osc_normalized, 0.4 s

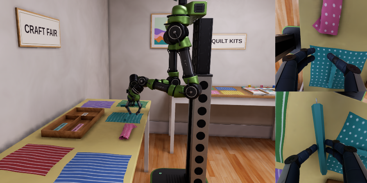R 412 -188 862, 2 -2 -100, -31 95 -2, 19, tips 0 -18 145, 12 18 146, -12 18 146. L 365 133 882, 0 0 -100, 100 -5 0, 31, tips 0 24 145, 12 -24 146, -12 -24 146. Base. Camera 229 1702 1326, 7 -98 -18, -100 -7 1

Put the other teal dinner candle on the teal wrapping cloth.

[-0.041, 0.223, 0.009, -0.024, -0.020, 0.424, 0.94, 0.000, 0.000, 0.000, 0.000, 0.000, 0.000, 0.000, 0.000, 0.000, 0.000, 0.000, 0.000, 0.000, 0.000, 0.000, 0.51, 0.000, 0.000, 0.000, 0.000, 0.000, 0.000, 0.000, 0.000, 0.000, 0.000, 0.000, 0.000]
